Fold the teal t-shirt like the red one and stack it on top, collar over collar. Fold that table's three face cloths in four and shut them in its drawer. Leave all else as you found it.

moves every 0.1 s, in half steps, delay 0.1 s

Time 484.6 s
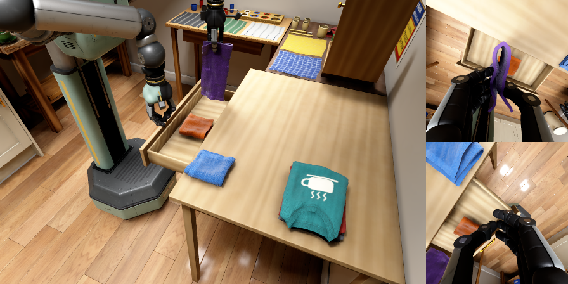C544 R460638426500600500407500463000t500492644i523503646m500506648r477502646e399539394 L507609504500600499491499400003t500510645i523489646m500489647r477489646e482520574

L477510517500524500500
L473522518500522500500e510514518
L471530519500522500500e514518518
L477536517500522500500
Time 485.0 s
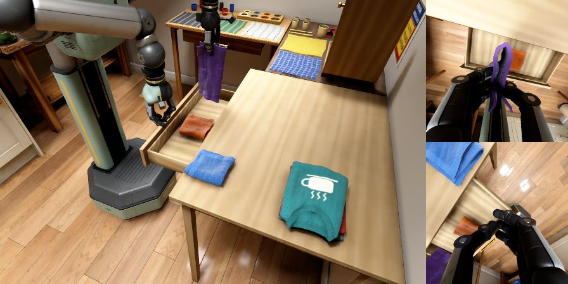C544 R460638426500600500407500463000t500492644i523503646m500506648r477502646e399539394 L502613508500600500474500403003t500510645i523489646m500489647r477489646e481520577

L481538512500522500500
L487544510500516500500
L493546505498510501500
L500548504
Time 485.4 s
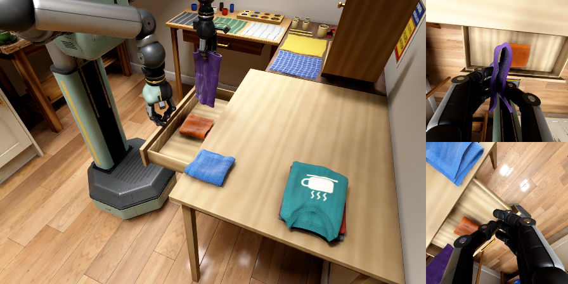C544 R460638426500600500407500463000t500492644i523503646m500506648r477502646e399539394 L499622510500600500461500408003t500510645i523489646m500489647r477489646e484524579

L500550504
L497540503
L497526503
L498512501
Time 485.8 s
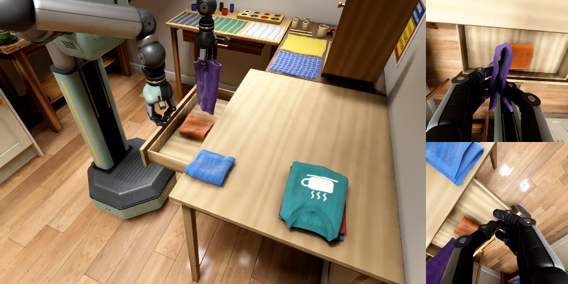C544 R460638426500600500407500463000t500492644i523503646m500506648r477502646e399539394 L499632510499600500460499408003t500510645i523489646m500489647r477489646e487529579

L498502501
hold
hold
hold
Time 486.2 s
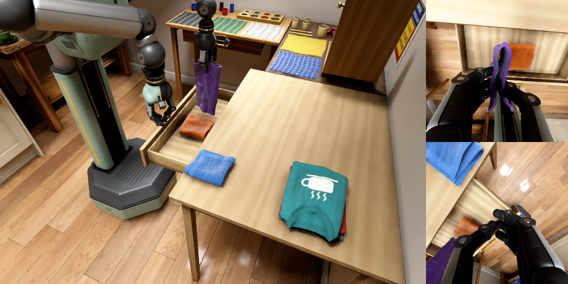C544 R460638426500600500407500463000t500492644i523503646m500506648r477502646e399539394 L499633510499600500460499408003t500510645i523489646m500489647r477489646e488530578

hold
hold
hold
hold
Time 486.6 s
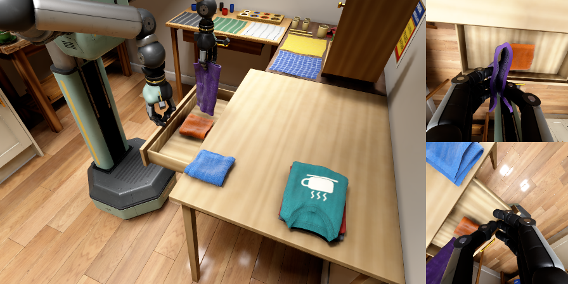C544 R460638426500600500407500463000t500492644i523503646m500506648r477502646e399539394 L499633510499600500460499408003t500510645i523489646m500489647r477489646e488530578

hold
hold
hold
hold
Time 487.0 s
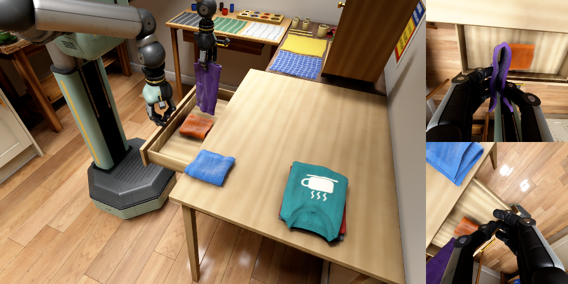C544 R460638426500600500407500463000t500492644i523503646m500506648r477502646e399539394 L499633510499600500460499408003t500510645i523489646m500489647r477489646e488530578

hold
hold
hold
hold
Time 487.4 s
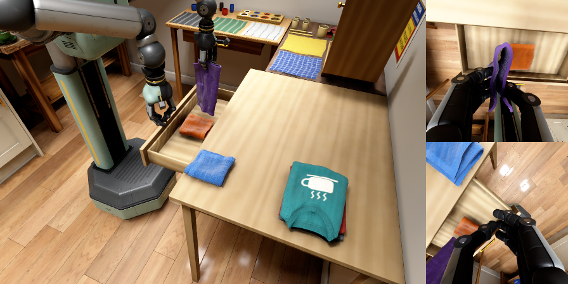C544 R460638426500600500407500463000t500492644i523503646m500506648r477502646e399539394 L499633510499600500460499408003t500510645i523489646m500489647r477489646e488530578

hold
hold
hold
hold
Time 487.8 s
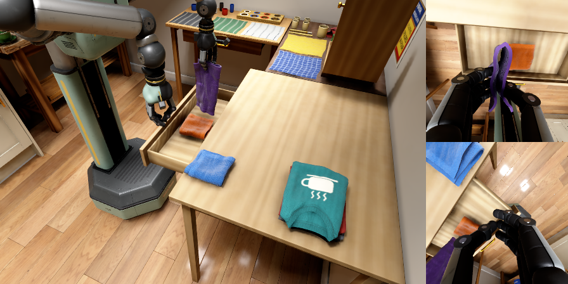C544 R460638426500600500407500463000t500492644i523503646m500506648r477502646e399539394 L499633510499600500460499408003t500510645i523489646m500489647r477489646e488530578

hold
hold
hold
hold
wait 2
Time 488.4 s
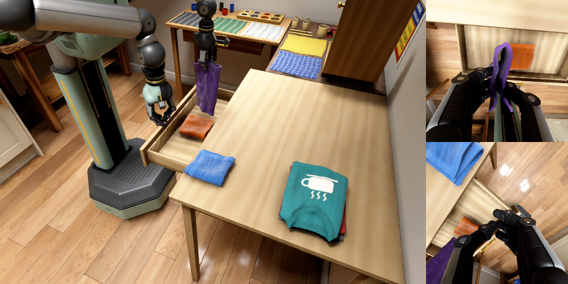C544 R460638426500600500407500463000t500492644i523503646m500506648r477502646e399539394 L499633510499600500460499408003t500510645i523489646m500489647r477489646e488530578

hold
L497502499500496500500
L498506496500492500500
L498508496500486500500
L497510497500484500500
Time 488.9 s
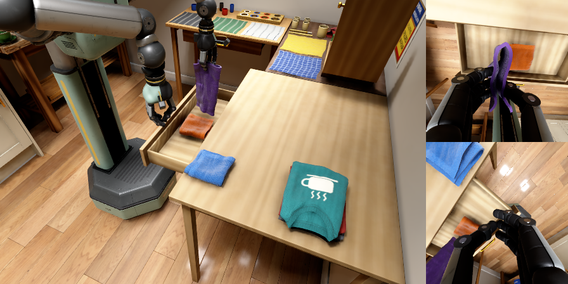C544 R460638426500600500407500463000t500492644i523503646m500506648r477502646e399539394 L499634510499600500463499407003t500510645i523489646m500489647r477489646e488531578

L497512497500482500500
L499510498499482498500
L498510501499482498500
L499512503500484500500
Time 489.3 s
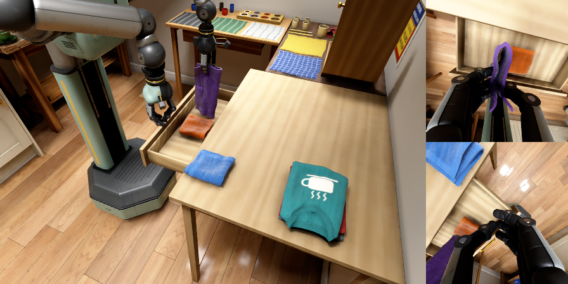C544 R460638426500600500407500463000t500492644i523503646m500506648r477502646e399539394 L499636509500600500475500403003t500510645i523489646m500489647r477489646e490533577

L501516508500490500500
L505520515500496500500
L506520519500502500500e502508506
L508518523500506500500e501504508
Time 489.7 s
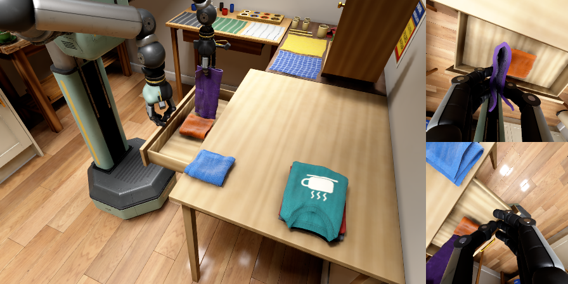C544 R460638426500600500407500463000t500492644i523503646m500506648r477502646e399539394 L499639510500600500483500401003t500510645i523489646m500489647r477489646e491536577

L509516525500508500500
L509516526500508500500
L509516526500508500500
L509514526500508500500e507520521
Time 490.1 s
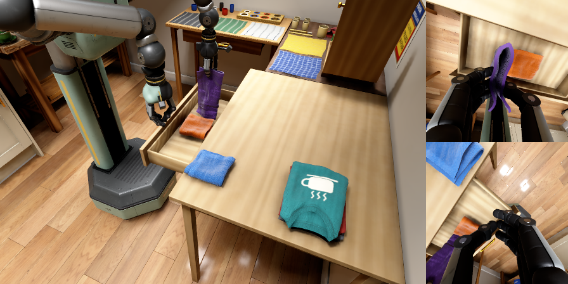C544 R460638426500600500407500463000t500492644i523503646m500506648r477502646e399539394 L502644515500600500478500402003t500510645i523489646m500489647r477489646e491537580

L509514526499508498500e510530524
L509516525499508498500e508526523
L509516525500506500500
L509516525500506500500
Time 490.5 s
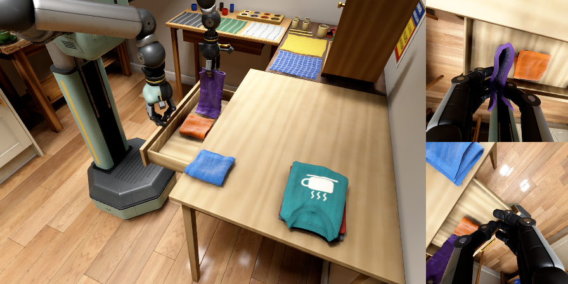C544 R460638426500600500407500463000t500492644i523503646m500506648r477502646e399539394 L504648521500600500472500404003t500510645i523489646m500489647r477489646e493541586

L510516522500506500500e506522519
L508518523500506500500e509532520
L509518525500506500500e506528519
L509518525
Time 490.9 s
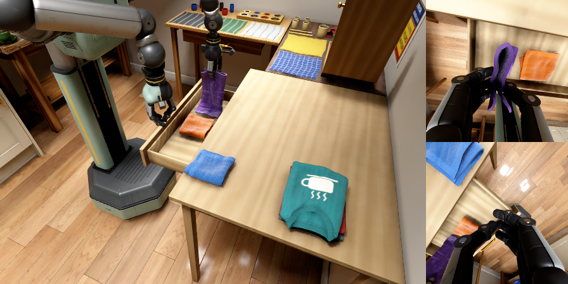C544 R460638426500600500407500463000t500492644i523503646m500506648r477502646e399539394 L506652525499600500468499405003t500510645i523489646m500489647r477489646e494546590

L508518523500504500500
L508518523500506500500
L508518523
L508520523499504498500e502522514
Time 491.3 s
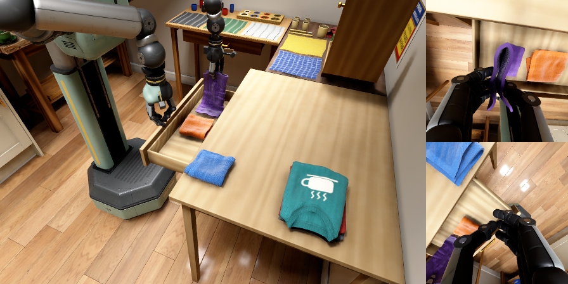C544 R460638426500600500407500463000t500492644i523503646m500506648r477502646e399539394 L508656531499600500464499407003t500510645i523489646m500489647r477489646e494549594

L508520523e503530516
L508518523500504500500e502526514
L508518523500504500500e501522513
L510518522500504500500e500514511
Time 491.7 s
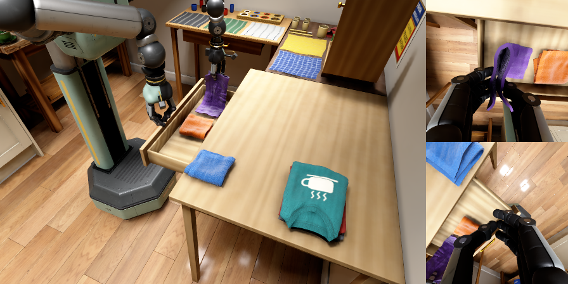C544 R460638426500600500407500463000t500492644i523503646m500506648r477502646e399539394 L510660535500600500462500408003t500510645i523489646m500489647r477489646e494554598

L507520521
L507520521
L507520521e500524511
L507518521e499530518
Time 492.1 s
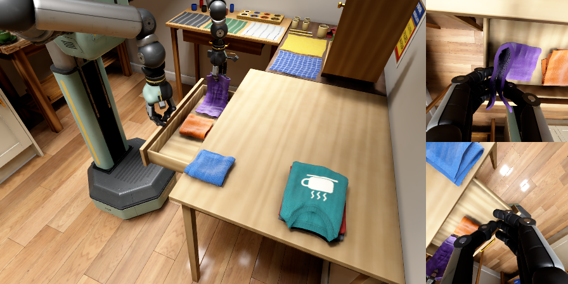C544 R460638426500600500407500463000t500492644i523503646m500506648r477502646e399539394 L512665540499600500460500408003t500510645i523489646m500489647r477489646e494557601

L505514517e499524513
L503510512
hold
hold
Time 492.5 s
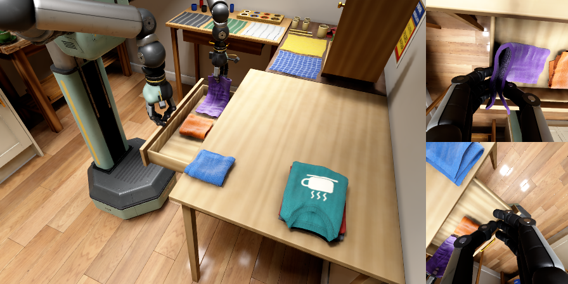C544 R460638426500600500407500463000t500492644i523503646m500506648r477502646e399539394 L514669544499600500460499408003t500510645i523489646m500489647r477489646e493561605

hold
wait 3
L499498503
L501496506499502498500
L502496510499504498500
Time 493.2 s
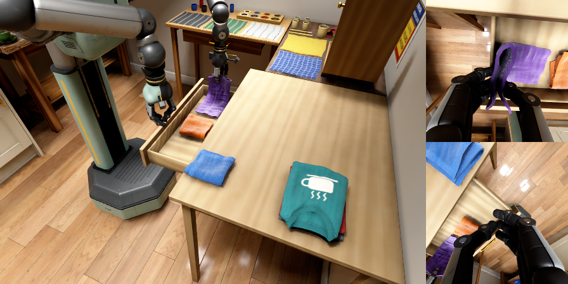C544 R460638426500600500407500463000t500492644i523503646m500506648r477502646e399539394 L514669544499600500460499408003t500510645i523489646m500489647r477489646e493561605

L501496513500506500500
L501494513
L503494512500504500500
L501494508500504500500
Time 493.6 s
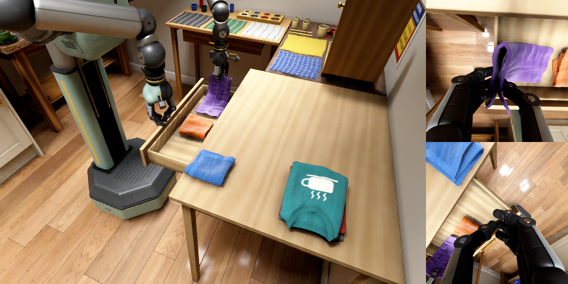C544 R460638426500600500407500463000t500492644i523503646m500506648r477502646e399539394 L515669546500600500457499410003t500510645i523489646m500489647r477489646e492561607

L501496506
hold
hold
hold
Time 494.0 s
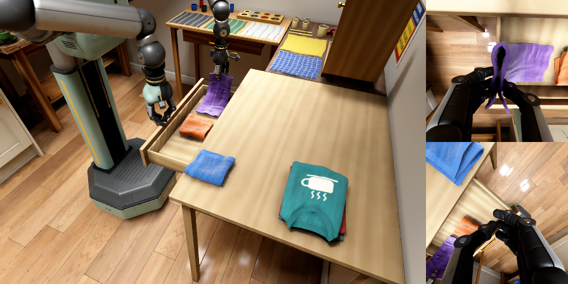C544 R460638426500600500407500463000t500492644i523503646m500506648r477502646e399539394 L515668548499600500455499410003t500510645i523489646m500489647r477489646e492561608

L495498493
L490498487
L487498480
L485500476
L486502473
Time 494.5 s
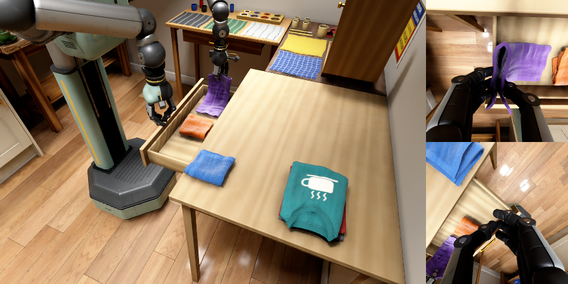C544 R460638426500600500407500463000t500492644i523503646m500506648r477502646e399539394 L514668545499600500455499410003t500510645i523489646m500489647r477489646e493561606

L486502473
L484504474504502498500
L484506474506502498500
L484508474507500497500
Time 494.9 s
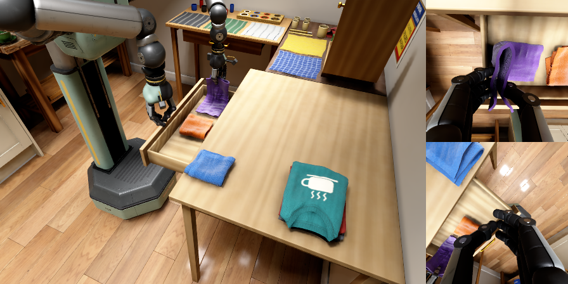C544 R460638426500600500407500463000t500492644i523503646m500506648r477502646e399539394 L511669539500600501455501411003t500510645i523489646m500489647r477489646e495561601

L485512476508500494500
L486514478508500494500
L486514478507500497500
L488516477507500497500
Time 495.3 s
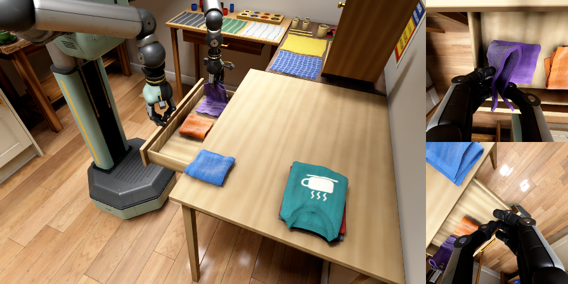C544 R460638426500600500407500463000t500492644i523503646m500506648r477502646e399539394 L508672534503600507455508411003t500510645i523489646m500489647r477489646e497562591

L489516479509500496500
L487518480509500496500
L487518480507500497500
L488520481507500497500
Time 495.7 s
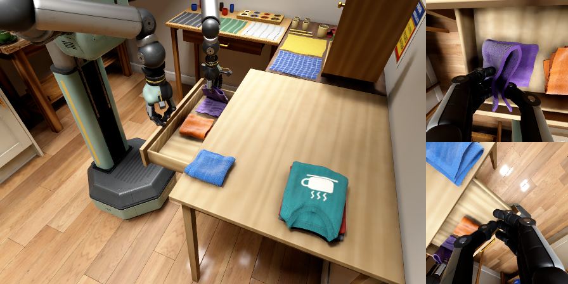C544 R460638426500600500407500463000t500492644i523503646m500506648r477502646e399539394 L506676529506599513455514412003t500510645i523489646m500489647r477489646e499564581

L489520481509500496500
L489520481508500494500
L488520481507500495500
L488520483506500498500e496512456
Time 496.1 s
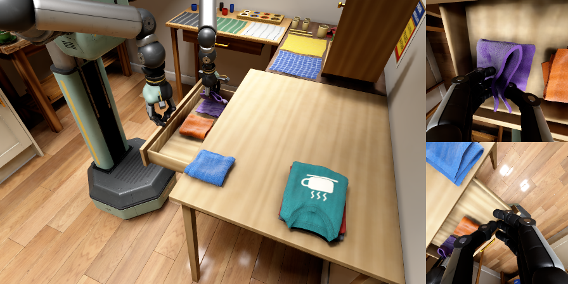C544 R460638426500600500407500463000t500492644i523503646m500506648r477502646e399539394 L504680525508598519456521413003t500510645i523489646m500489647r477489646e499568570

Re504502500 L488522483506500498500
L491522484507500497500
L491520484507500497500
L490526487506500498500
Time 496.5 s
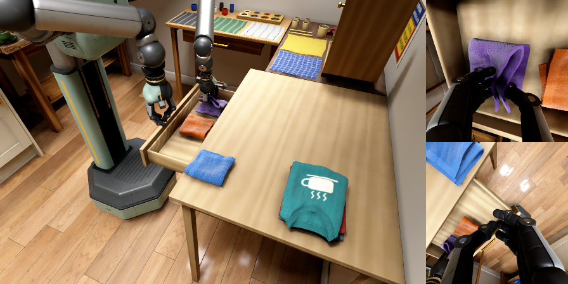C544 R460637426500600500407500463000t500492644i523503646m500506648r477502646e399539394 L502685521511596524457526414003t500510645i523489646m500489647r477489646e498570560

L492522486503500497500
L493518490
L496512495502500499500
L496506500
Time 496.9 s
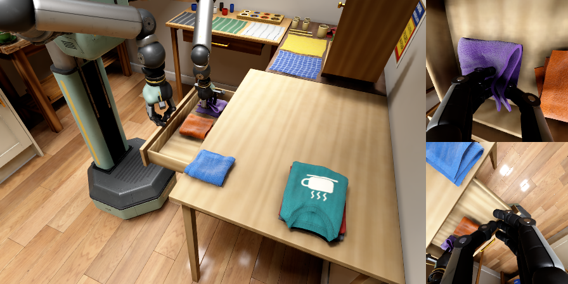C544 R460638426500600500407500463000t500492644i523503646m500506648r477502646e399539394 L501690517512595527457530415003t500510645i523489646m500489647r477489646e497574553

hold
hold
hold
L499498498498500501500t500505500i500498500m500498499r500498500
L496498495494500502500t500510500i500495500m500494499r500495500
